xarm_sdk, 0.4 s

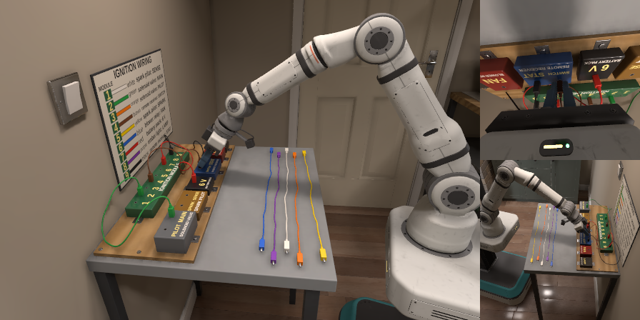R 729 54 912, 55 15 -82, -26 97 0, 11. Base. Camera 279 785 1350, 36 -81 -46, -92 -39 -4
arm.set_servo_cartesian([728.7, 53.7, 912.4, -179.9, 34.4, -164.8])
arm.set_gripper_position(81)
base.move(0.0, 0.0, 0.0)

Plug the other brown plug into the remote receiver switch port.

arm.set_servo_cartesian([729.2, 53.7, 881.5, -180.0, 31.3, -164.9])
arm.set_gripper_position(0)
base.move(0.1, 0.0, 0.0)
